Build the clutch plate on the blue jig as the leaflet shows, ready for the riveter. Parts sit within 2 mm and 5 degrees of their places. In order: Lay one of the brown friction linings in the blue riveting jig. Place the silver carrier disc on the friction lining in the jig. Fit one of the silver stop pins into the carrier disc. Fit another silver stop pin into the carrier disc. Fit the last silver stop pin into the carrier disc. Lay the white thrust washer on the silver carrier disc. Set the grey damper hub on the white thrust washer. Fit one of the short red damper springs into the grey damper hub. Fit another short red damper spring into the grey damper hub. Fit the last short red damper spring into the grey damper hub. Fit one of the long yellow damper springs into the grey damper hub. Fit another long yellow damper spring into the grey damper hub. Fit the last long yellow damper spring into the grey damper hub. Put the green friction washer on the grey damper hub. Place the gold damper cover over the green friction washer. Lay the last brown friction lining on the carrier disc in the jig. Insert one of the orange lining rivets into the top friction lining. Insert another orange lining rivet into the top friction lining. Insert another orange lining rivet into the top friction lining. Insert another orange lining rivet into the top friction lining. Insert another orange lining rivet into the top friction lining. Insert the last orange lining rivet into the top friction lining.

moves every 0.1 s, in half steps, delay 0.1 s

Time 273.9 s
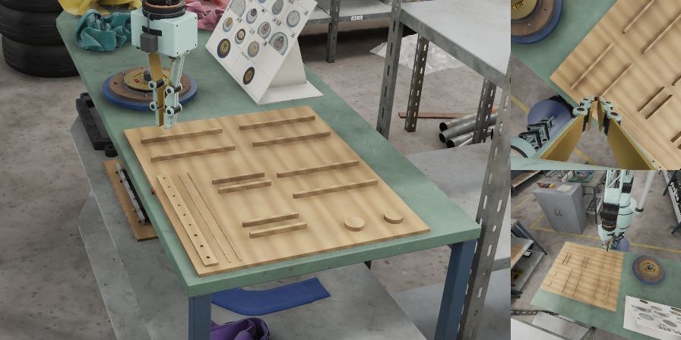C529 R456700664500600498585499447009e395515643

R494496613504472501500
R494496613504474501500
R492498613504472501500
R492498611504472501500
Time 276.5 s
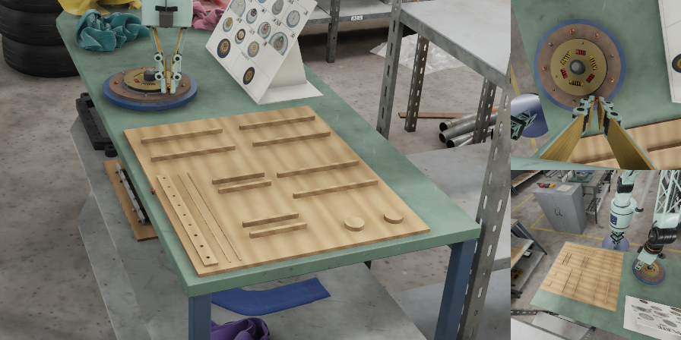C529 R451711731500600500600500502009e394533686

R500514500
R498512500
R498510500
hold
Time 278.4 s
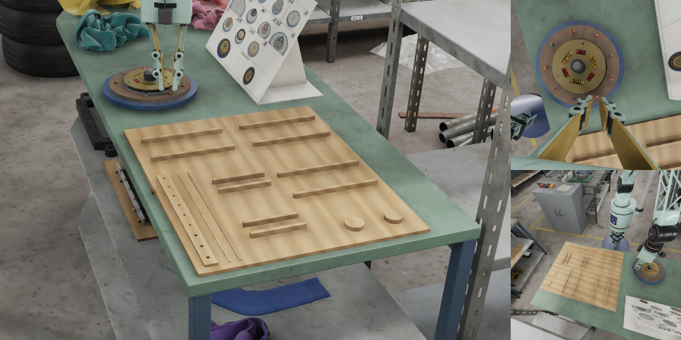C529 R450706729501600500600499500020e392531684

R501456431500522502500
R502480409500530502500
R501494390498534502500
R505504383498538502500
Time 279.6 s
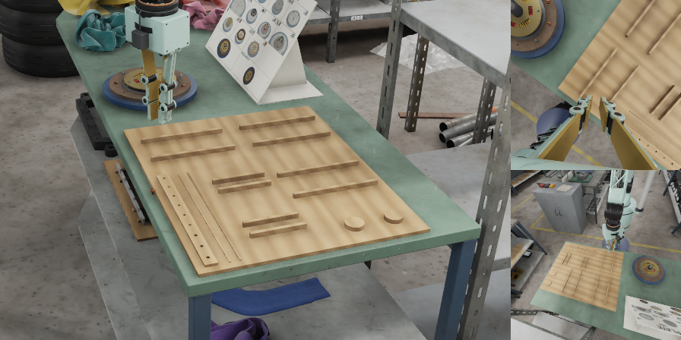C529 R452700665501600502575501434020e394515645

R503506382496538501500
R503506382496538501500
R503506382496536501500
R503506393496534501500
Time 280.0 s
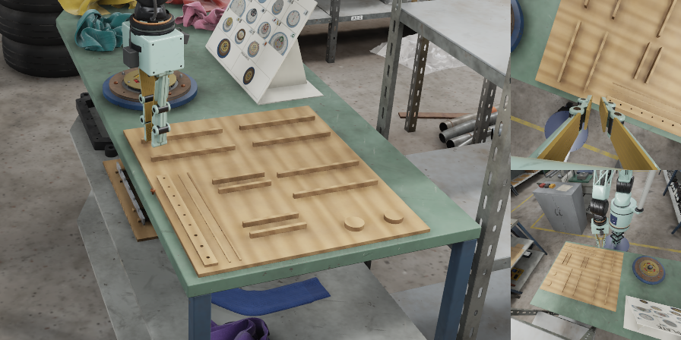C529 R452701641500600502554502416020e396513631

R502510407494530501500
R501524433494522499500
R502540458494512499500
R502544482496506499500
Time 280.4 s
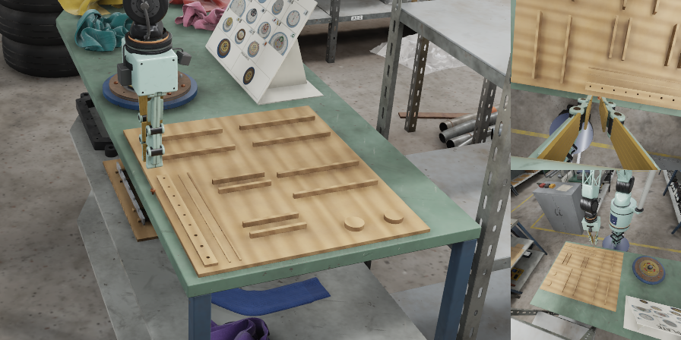C529 R452705624500600502538502407020e398514619

R501538494
R500522500
hold
hold
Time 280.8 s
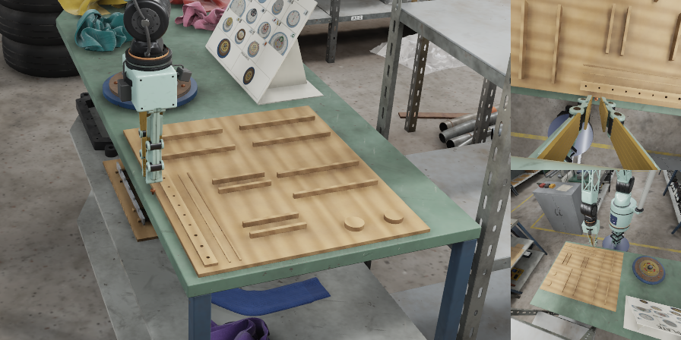C529 R452711622500600501536501407020e404519618

hold
hold
R500508500
R500518500500500502500
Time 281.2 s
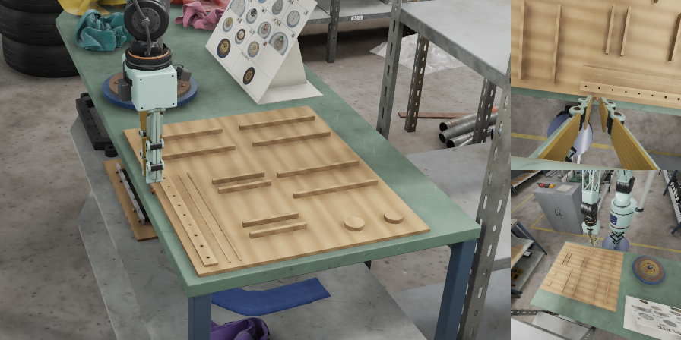C529 R452711622501600500536500407020e404519619

R500530498
R500536498
R500530498
R502520500
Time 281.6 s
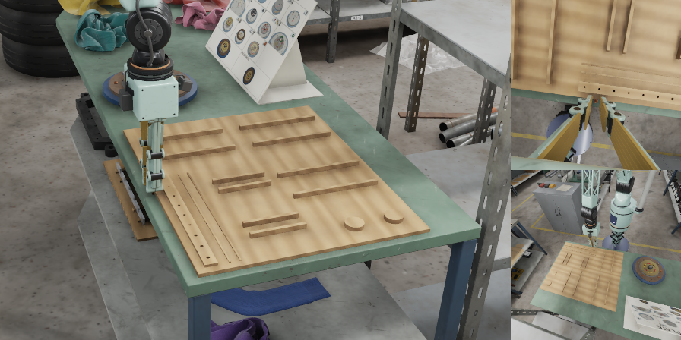C529 R452718622499600500536500407020e409523619

R500508500
hold
hold
R500504500500500500490
R500504500500500500490
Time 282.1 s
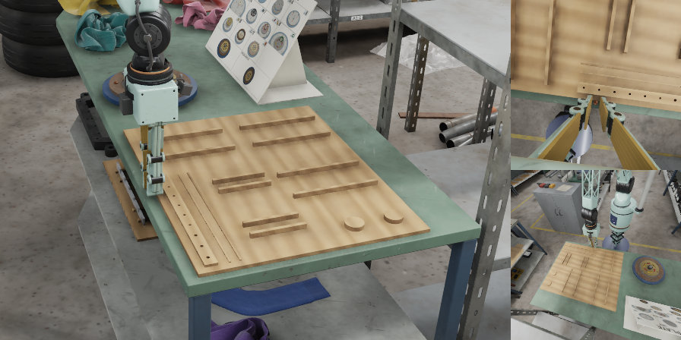C529 R453719622500600500536500407020e411524619

R500504500500500500490
R500502500500500502489
hold
hold
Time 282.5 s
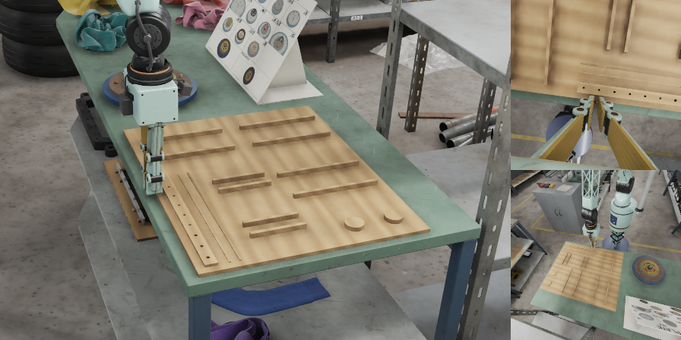C529 R453719622500600500536500407009e411524619

hold
hold
R498486502
R498470502500500500500
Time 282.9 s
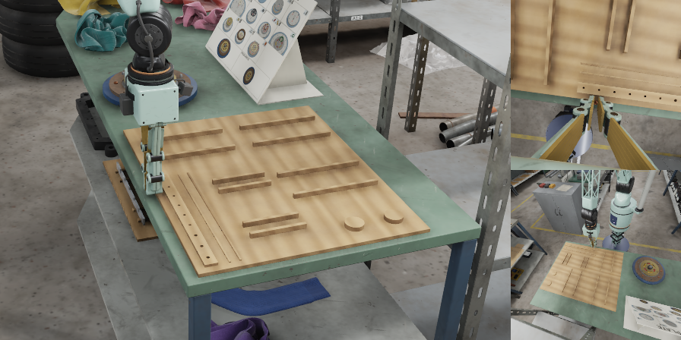C529 R453719622499600500536500407009e411524619

R497442505
R497428514500498500500
R491432533500496502500
R487450555500494502500
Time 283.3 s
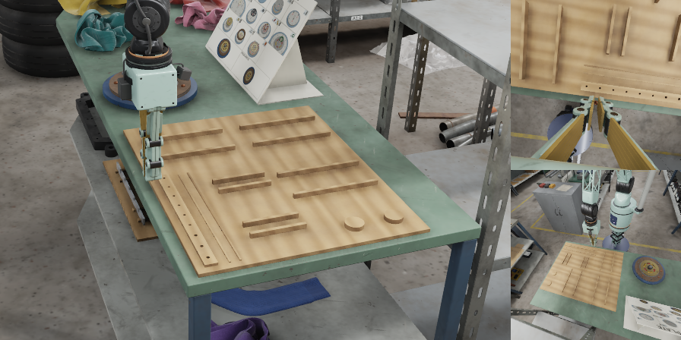C529 R452709623500600500537500407009e402517619

R480472582500494502500
R472486599500492502500
R470494610502490500500
R469496614504488501500
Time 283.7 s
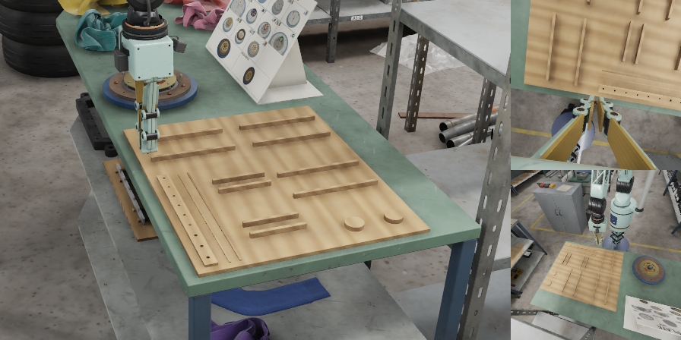C529 R447701641500600498541498409009e393512633

R467496614504490501500
R467496614504490501500
R467494614504490501500
R469496614505490503500
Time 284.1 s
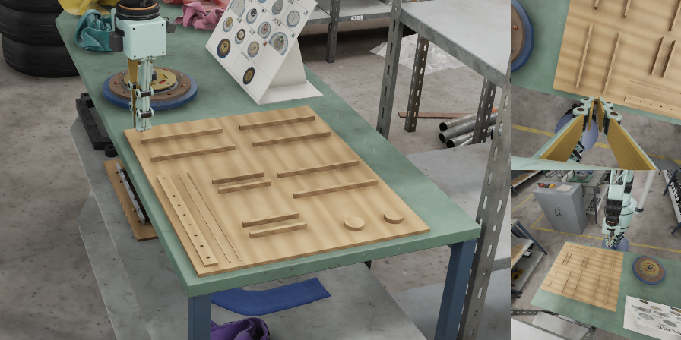C529 R442700661501600498547498412009e390512644

R469496614505490503500
R469496614505490503500
R467496614506488501500
R467496614504488501500
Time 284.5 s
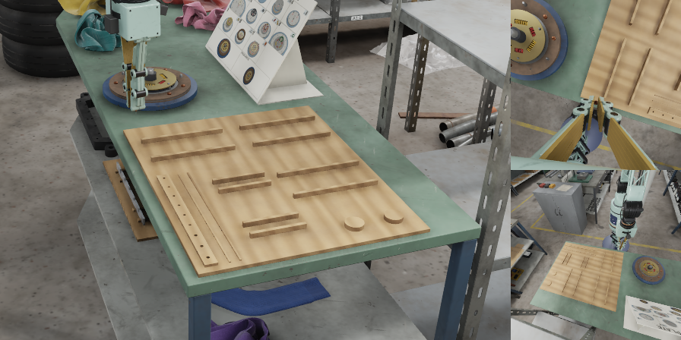C529 R435699688500600498554498416009e383513661

R467496614504490501500
R469494614504490501500
R469496614506490501500
R470498612505490503500
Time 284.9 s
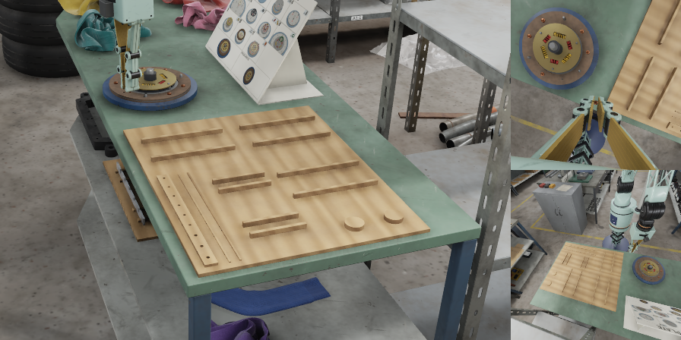C529 R429698708501600498560498420009e378514671

R472502600504490503500
R477506585504492501500
R484524560506494501500
R491542537
